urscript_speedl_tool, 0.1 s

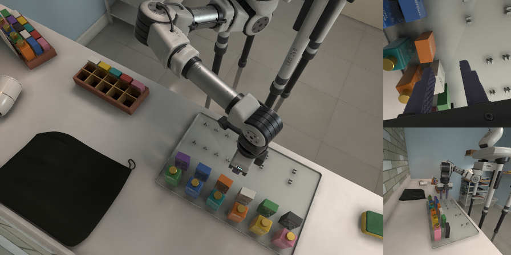R 174 749 283, 0 100 1, 50 -1 87, 33. Base. Camera 901, 5 89 46, 100 -5 0

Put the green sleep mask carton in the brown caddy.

speedl(in_tool([-0.231, -0.065, -0.007, 0.00, 0.00, 0.00]), a=5)
rq_move(178)
set_base([0.000, 0.000, 0.00])
